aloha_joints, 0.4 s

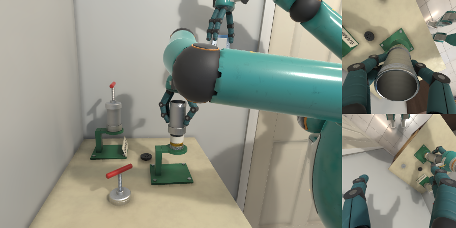R joints 140 26 -96 38 -48 111 134, 478 -9 458, 0 0 -100, 0 100 0, 126, tips 0 -75 146, 12 74 147, -12 74 147. L joints 88 59 -58 93 94 -100 63, 497 205 198, 3 -2 -100, -99 -17 -3, 42, tips 0 30 145, 12 -30 147, -12 -29 146. Torso joints 482. Base. Camera 104 734 400, 60 -75 -27, -77 -63 4
[1.535, 1.037, -1.016, 1.622, 1.635, -1.744, 1.094, 0.34, 0.000, 0.030, 0.145, 0.012, -0.030, 0.147, -0.012, -0.029, 0.146, 2.441, 0.457, -1.679, 0.662, -0.841, 1.942, 2.335, 1.00, 0.000, -0.075, 0.146, 0.012, 0.074, 0.147, -0.012, 0.074, 0.147, 0.482, 0.000, 0.000, 0.000]

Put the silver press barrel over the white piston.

[1.478, 1.034, -1.028, 1.651, 1.596, -1.695, 1.102, 0.22, 0.000, 0.010, 0.139, 0.012, -0.015, 0.143, -0.012, -0.015, 0.143, 2.441, 0.457, -1.680, 0.664, -0.841, 1.941, 2.336, 1.00, 0.000, -0.075, 0.146, 0.012, 0.074, 0.147, -0.012, 0.074, 0.147, 0.482, 0.000, 0.000, 0.000]
